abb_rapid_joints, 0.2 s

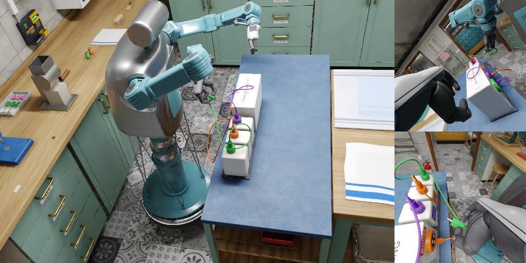R joints 126 6 -105 124 111 -95 -109, 340 -89 1056, 60 -4 -80, -56 -74 -38, 3, tips 18 34 105, 19 59 107, 6 45 63. L joints 72 46 -44 86 116 -77 -49, 514 172 1109, 3 -38 -92, -10 92 -38, 14, tips 17 -27 107, 17 -68 107, 6 -44 74. Torso joints 313. Base. Camera 602 -1394 2158, -20 69 -69, 98 13 -15
T_ROB_R: MoveAbsJ [125.9,6.4,-105.2,123.7,110.7,-95.1,-108.7], vmax, fine, tool0;
T_ROB_R: g_MoveTo 2.7;
T_ROB_R: Set_thumb [18.1,34.3,105.4];
T_ROB_R: Set_index [18.5,59.4,107.0];
T_ROB_R: Set_middle [6.3,44.6,63.1];
T_ROB_L: MoveAbsJ [72.4,45.8,-43.5,86.4,116.0,-77.4,-49.1], vmax, fine, tool0;
T_ROB_L: g_MoveTo 14.1;
T_ROB_L: Set_thumb [17.4,-26.9,106.7];
T_ROB_L: Set_index [17.4,-67.9,107.2];
T_ROB_L: Set_middle [6.4,-44.1,73.7];
Set_torso [312.8];
Set_base [0.0,0.0,0.0];

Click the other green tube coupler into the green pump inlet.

T_ROB_R: MoveAbsJ [123.2,-1.4,-104.4,117.8,106.8,-94.4,-113.5], vmax, fine, tool0;
T_ROB_R: g_MoveTo 0.0;
T_ROB_R: Set_thumb [20.6,54.4,92.4];
T_ROB_R: Set_index [22.7,38.5,93.8];
T_ROB_R: Set_middle [6.3,44.6,63.0];
T_ROB_L: MoveAbsJ [70.5,46.9,-42.5,85.9,118.8,-80.0,-53.7], vmax, fine, tool0;
T_ROB_L: Set_thumb [17.2,-26.8,106.7];
T_ROB_L: Set_index [17.4,-67.8,107.2];
T_ROB_L: Set_middle [6.5,-44.1,73.8];
Set_base [0.0,-0.1,0.0];
